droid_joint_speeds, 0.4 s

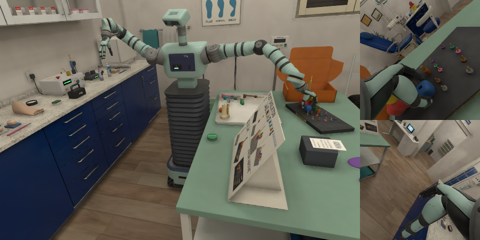R joints 49 129 -20 111 141 -78 42, 392 -402 396, 0 0 -100, 100 0 0, 81, tips 13 -10 103, 18 89 104, 3 90 105. L joints 77 95 -125 56 -100 56 -100, 309 802 57, 2 -1 -100, 32 -95 1, 38, tips 13 -12 105, 19 -63 105, 2 -61 104. Torso joints 248. Base. Camera 1633 438 600, -86 -27 -44, -27 96 -8

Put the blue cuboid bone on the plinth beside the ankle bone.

[0.00, 0.00, 0.00, 0.00, 0.00, 0.00, 0.00, 0.00, 0.000, 0.000, 0.000, 0.000, 0.000, 0.000, 0.000, 0.000, 0.000, 0.08, 0.06, 0.01, 0.04, -0.05, 0.07, -0.09, 0.49, 0.000, 0.000, 0.000, 0.000, 0.000, 0.000, 0.002, -0.003, 0.000, 0.000, 0.000, 0.000, 0.000]
